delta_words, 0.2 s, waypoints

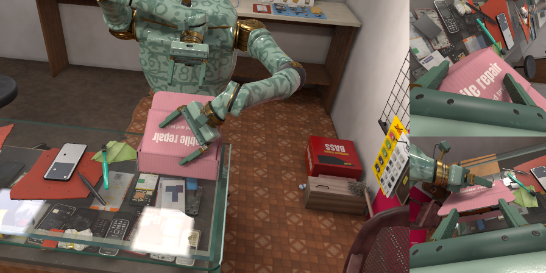R -30 458 906, -8 59 -80, -99 0 10, 80. L -52 564 753, -73 69 -1, -51 -52 68, 108. Base. Camera 661, 3 58 81, 100 -6 0

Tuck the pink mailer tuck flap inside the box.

R right 1 down 12 near 8 cw 1 L left 1 away 1 tipaway 1 close 5 B500500500
